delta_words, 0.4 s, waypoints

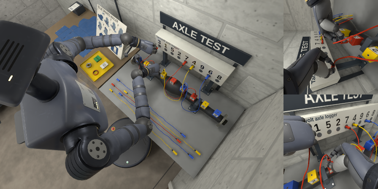R -31 853 601, -1 74 67, 100 -4 7, 2, tips 15 36 123, 16 61 124, 6 45 62, -11 43 56, -22 42 51. L -21 801 692, 53 68 51, -70 0 72, 3, tips 14 -33 124, 16 -57 125, 7 -45 63, -10 -43 56, -22 -42 51. Base. Camera 1027, -13 91 40, 99 14 0

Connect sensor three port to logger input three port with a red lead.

R right 1 down 8 near 3 tipaway 1 tipleft 1 close 2t501506498i501494498m500500501r500500500l501500500 L right 7 up 4 away 3 tipnear 1 tipleft 1 close 3t502491497i501508498r500500500l501501501 B500500500
